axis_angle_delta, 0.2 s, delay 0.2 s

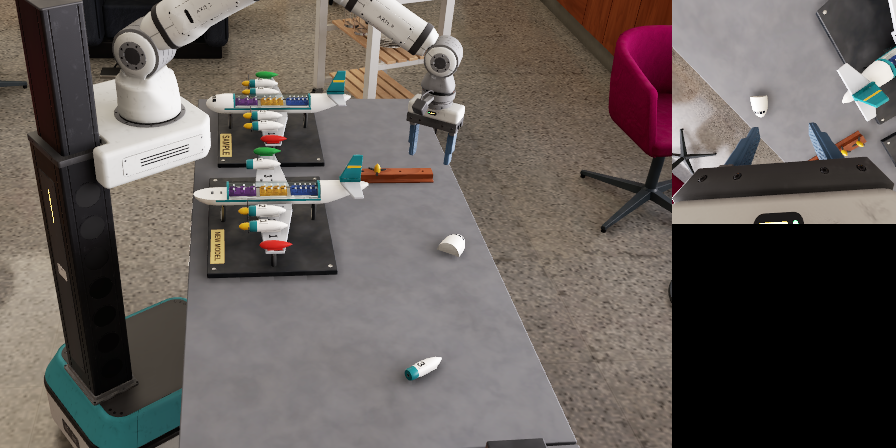R 429 -561 227, 0 1 -100, -39 92 1, 70. Base. Camera -771 -1593 1073, 56 62 -55, 76 -65 5

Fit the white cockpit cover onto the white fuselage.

position: -0.1 0.0 0.1; rotation: -0.02 -0.96 -0.28 0.1
base: 1.6 0.2 -1.7
